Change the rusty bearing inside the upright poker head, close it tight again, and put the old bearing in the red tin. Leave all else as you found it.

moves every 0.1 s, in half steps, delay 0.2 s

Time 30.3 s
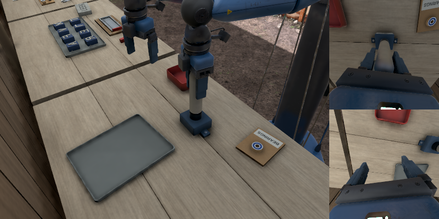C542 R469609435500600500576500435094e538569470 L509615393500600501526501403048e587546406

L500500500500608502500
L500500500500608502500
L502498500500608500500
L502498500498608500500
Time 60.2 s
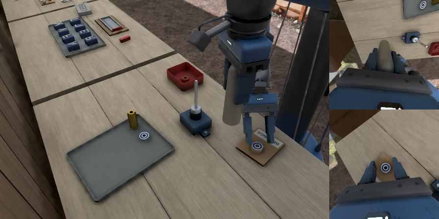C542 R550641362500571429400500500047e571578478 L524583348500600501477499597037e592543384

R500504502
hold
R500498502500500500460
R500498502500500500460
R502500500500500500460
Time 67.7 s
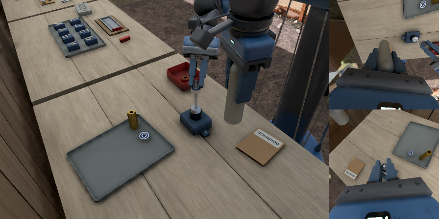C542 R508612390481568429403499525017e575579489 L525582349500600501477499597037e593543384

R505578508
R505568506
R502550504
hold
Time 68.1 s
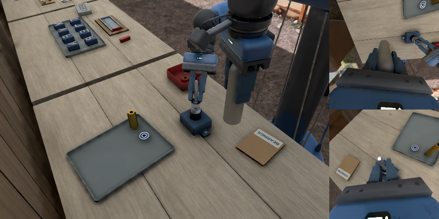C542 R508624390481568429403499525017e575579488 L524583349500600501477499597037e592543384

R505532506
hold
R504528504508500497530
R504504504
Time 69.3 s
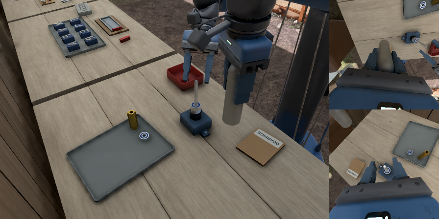C542 R507601391481571432403499526047e571579485 L524582349500600501477499597037e592543384

R398508500502526500500
R398522500500526500500
R402530502500526500500
R408542503500524502500
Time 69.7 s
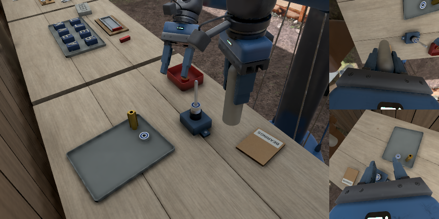C542 R490599391472572436408500540047e564578479 L524583348500600501477499597037e592543384

R412556501498522502500
R426570502498520502500
R442576502498516502500
R464570502498510502500
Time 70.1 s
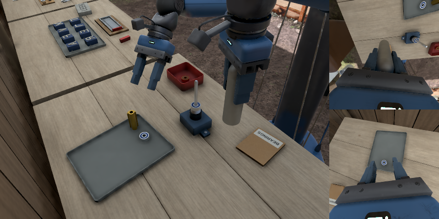C542 R467610391460571442418500557047e553575472 L524583348500600501477499597037e592543384

R486554501
R498530502
hold
hold
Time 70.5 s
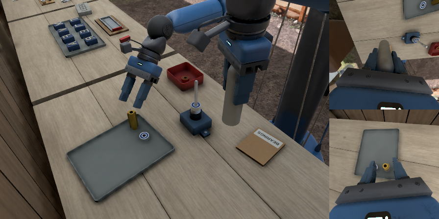C542 R460624391456571444422500562047e550574471 L524583348500600501477499597037e592543384

hold
R500522500
R500544500
R500554500
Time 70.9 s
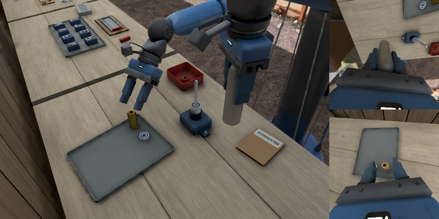C542 R460625391456570444422500562047e550574470 L524583348500600501477499597037e592543384

R500556500
R502546502500502500500
R502532502
R502516502
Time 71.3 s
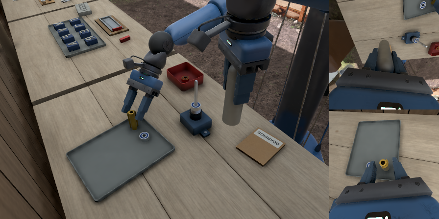C542 R460637391456571445422500562047e548573469 L524583348500600501477499597037e592543384

hold
hold
R500498502500500500460
R500498500500500500460
R502498500500500500460
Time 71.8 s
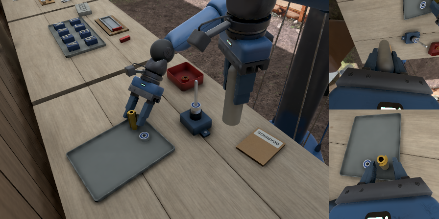C542 R460640391456571445422500563047e547572468 L524583348500600501477499597037e592543384

hold
R502500502500500500460
hold
hold
hold
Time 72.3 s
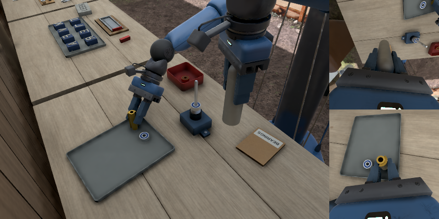C542 R460640391456571445422500563022e547572468 L524583348500600501477499597037e592543384

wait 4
R500474500
R502446502500498500500
R510420501500496500500
R520406502500496500500
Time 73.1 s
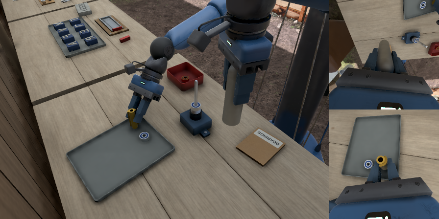C542 R460637391456571445422500562022e548573469 L524583348500600501477499597037e592543384

R534402501500492500500
R544408501500488500500
R555414502500486500500
R564420501502484500500
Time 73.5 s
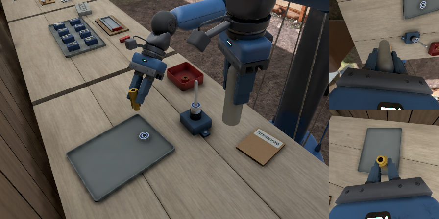C542 R465617391459571443419500559022e553575472 L524583348500600501477499597037e592543384

R573428503500482500500
R579436502500480498500
R589444503500478498500
R595454504498476500500
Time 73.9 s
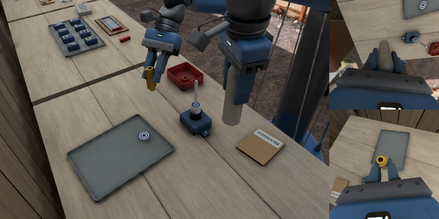C542 R482599392467572439412500547022e561577477 L524583348500600501477499597037e592543384

R597470504498474500500
R595486504498476500500
R573506503498482500500
R546520501498488500500
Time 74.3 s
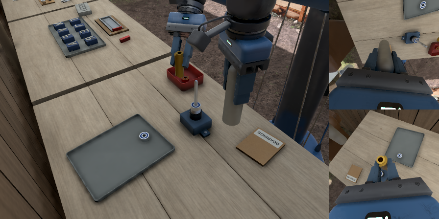C542 R502593393479572434405500530022e569579484 L524583348500600501477499597037e592543384

R522516500498494500500
hold
hold
hold
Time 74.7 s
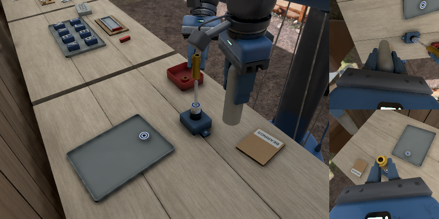C542 R509596393482571432403500525022e573579487 L524583348500600501477499597037e592543384

R500502502
R500508502
R502514502
R502522502
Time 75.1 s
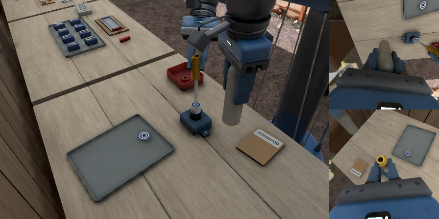C542 R508597393482571432403500525022e573579487 L524583348500600501477499597037e592543384

R500540502
R500558502
R502570502
R502574502
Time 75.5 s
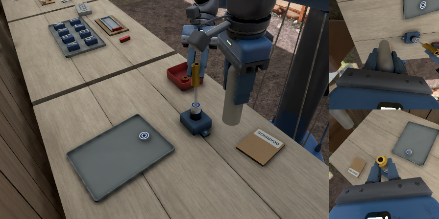C542 R508604393482571432403500525022e574579488 L524583348500600501477499597037e592543384

R502560502
R502538504
R502518504
hold
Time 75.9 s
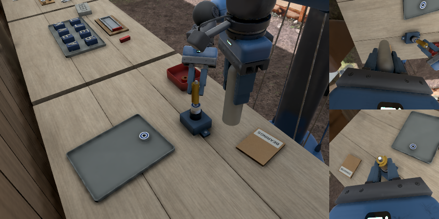C542 R508619393482571432403500525022e576579489 L524583348500600501477499597037e592543384

hold
R502498502500500500525
hold
hold
hold
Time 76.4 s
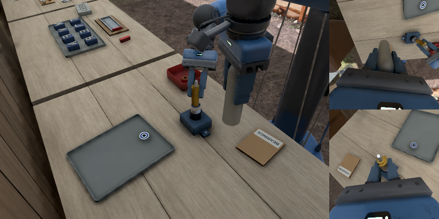C542 R508620393482571432403500526027e576579489 L524583348500600501477499597037e592543384

hold
hold
R500494502
R500470502
R500440500
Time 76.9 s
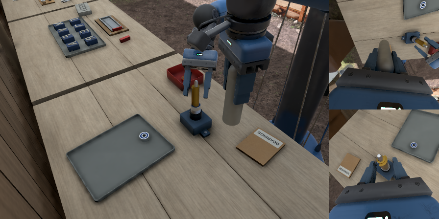C542 R508620393482571432403500525047e576579490 L524583348500600501477499597037e592543384

R500418500
R496412498
R471432489500498500500
R441462478
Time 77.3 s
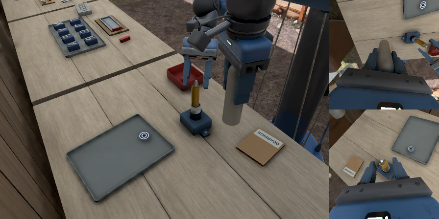C542 R508609393482571432403500526047e575579489 L524583348500600501477499597037e592543384

R418496468500496500500
R406524463
R408544465500498500500
R417558470500498500500
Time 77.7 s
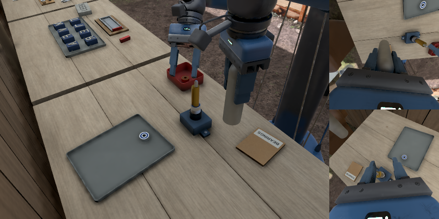C542 R494601387484571431403500523047e561577477 L524583348500600501477499597037e592543384

R427570475
R437580478498498502500
R450592481
R462596486
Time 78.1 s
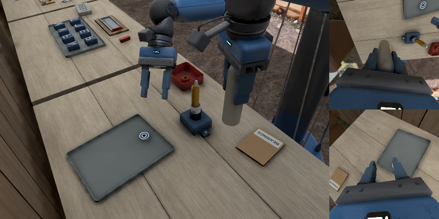C542 R476615381485571431402501522047e548573468 L524583348500600501477499597037e592543384

R477582494
R492562499
R500534502
R502510502
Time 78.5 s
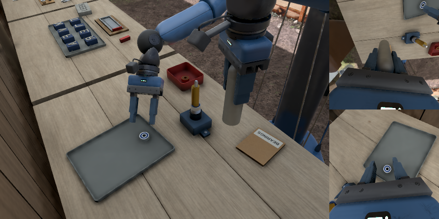C542 R469633378485570430402500521047e539568463 L524583348500600501477499597037e592543384

hold
hold
R502518498
R500538496
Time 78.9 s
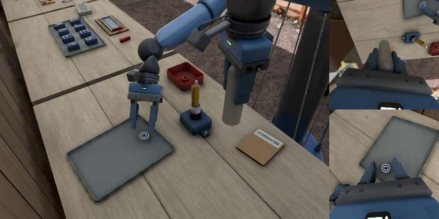C542 R469636378485570431402500521047e539568463 L524583348500600501477499597037e592543384

R500540498
R500530500
R502516502
hold
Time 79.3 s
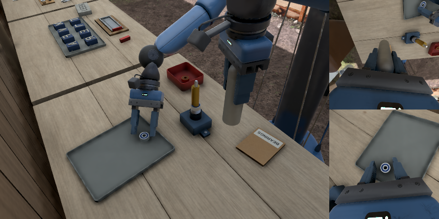C542 R469642377485570431402500521047e536565460 L524583348500600501477499597037e592543384

hold
R502498502502500500460
R500500500502500500460
R500500500500500500460
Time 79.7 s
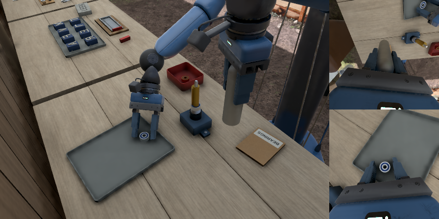C542 R469645377485571431402500521047e534564459 L524583348500600501477499597037e592543384

hold
R500498502500500500463
hold
hold
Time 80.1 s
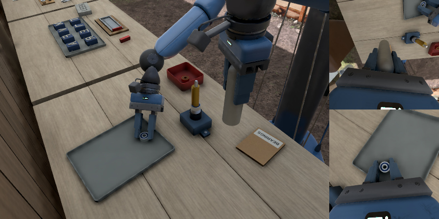C542 R469645377485571431402500521028e534564459 L524583348500600501477499597037e592543384

hold
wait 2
R502470500
R504438502
R513414505
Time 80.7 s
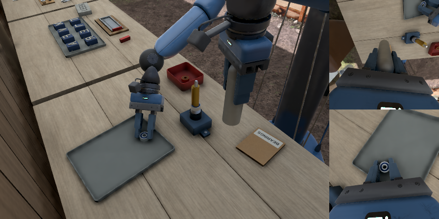C542 R469644377485571431402500521028e536565460 L524583348500600501477499597037e592543384

R523400508
R535396512
R548402515
R558410518
